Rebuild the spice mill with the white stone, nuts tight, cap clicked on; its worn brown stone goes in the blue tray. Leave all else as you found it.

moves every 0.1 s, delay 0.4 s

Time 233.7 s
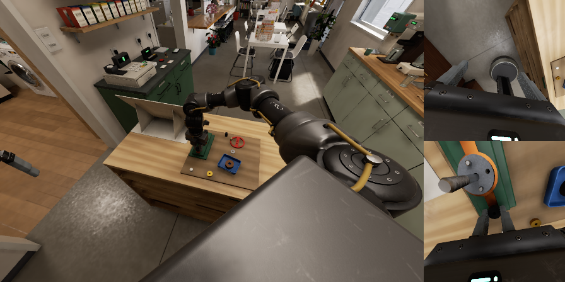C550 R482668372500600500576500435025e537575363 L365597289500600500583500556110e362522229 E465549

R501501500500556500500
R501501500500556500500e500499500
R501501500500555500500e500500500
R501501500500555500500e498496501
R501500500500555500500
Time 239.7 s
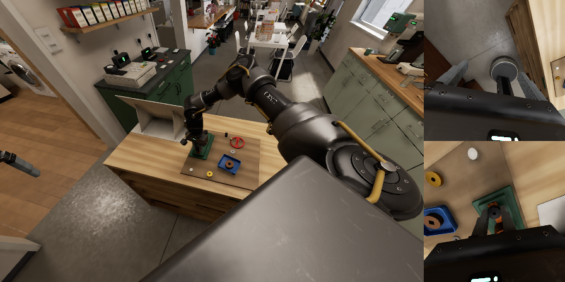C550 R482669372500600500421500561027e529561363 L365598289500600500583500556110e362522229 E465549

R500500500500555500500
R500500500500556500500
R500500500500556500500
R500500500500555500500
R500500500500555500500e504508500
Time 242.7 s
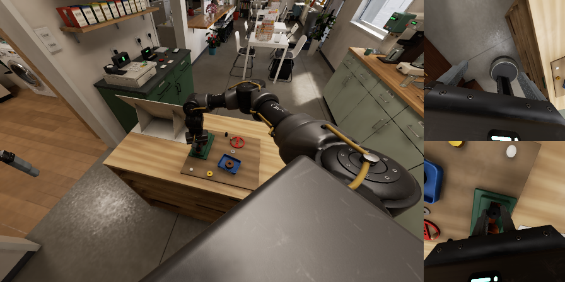C550 R482668372500600500402500480027e537577363 L365597289500600500583500556110e363521229 E465549

R499499500500496500500
R499500500500477500500
R500500500500457500500
R500500500500447500500
R500499500500444500500
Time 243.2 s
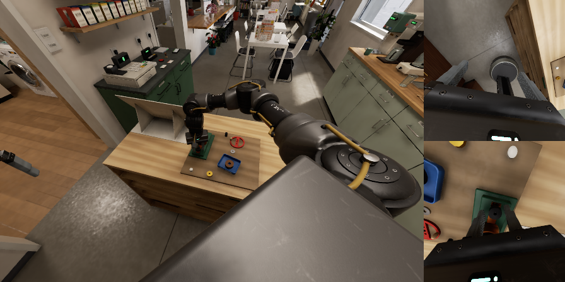C550 R482668372500600500403500478042e537577363 L365597289500600500583500556110e362521229 E465549

R500500499500444500500e496488501
R500500500500445500500
R500500500500445500500
R500499500500444500500e494487501
R500499500500445500500
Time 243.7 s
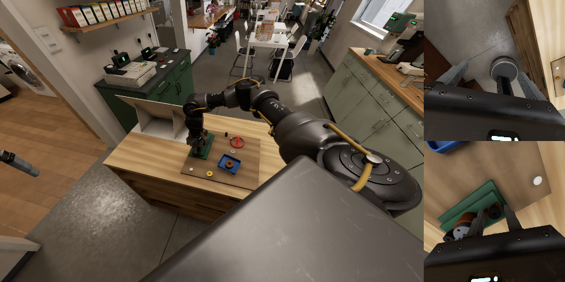C550 R482669372500600500468500405042e536573364 L365597289500600500583500556110e362522229 E465549

R500499500500444500500
R500500499500445500500
R500500500500445500500e493486499
R500500500500445500500
R500499500500445500500
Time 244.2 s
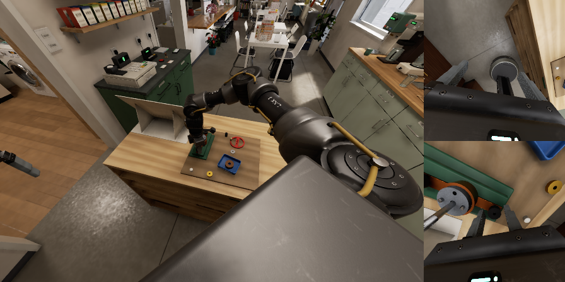C550 R482669372500600500557500418042e533567364 L365598289500600500583500556110e362522229 E465549

R500499500500445500500e496496500
R501500500500444500500e500500500
R501500500500445500500
R501500500500445500500e501501500
R499499500500444501500
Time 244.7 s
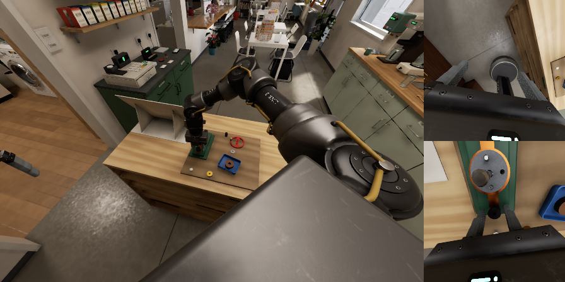C550 R482669372500600500599500517042e530561364 L366597289500600500583500556110e362522229 E465549

R500501500500445501500e501501501
R500500500500444500500e500502500
R501500500500445500500
R500500500500445500500e500501500
R500500499500445500500e501501500
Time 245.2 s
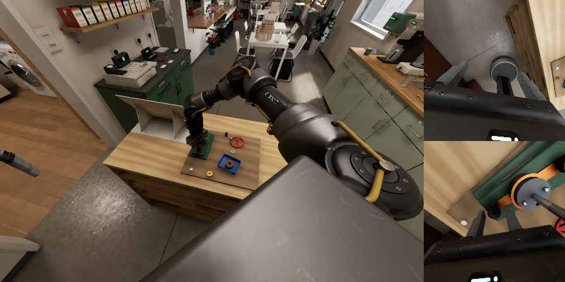C550 R482669372500600500537500593042e530561364 L365597289500600500583500556110e362521229 E465549

R500499500500445500500e501501500
R500499500500445500500
R501500500500445500500e499498500
R501501499500448500500
R500499500500467500500
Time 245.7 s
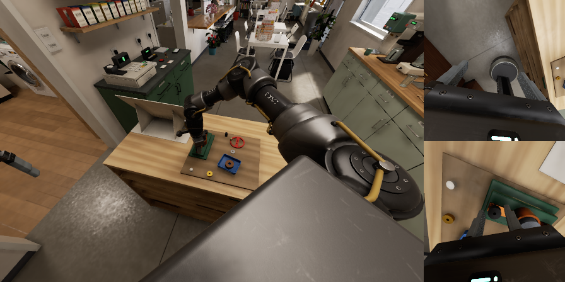C550 R482669372500600500439500580042e530562363 L366598289500600500583500556110e362522229 E465549

hold
hold
hold
R500500500500500500460
R500500500500500500460
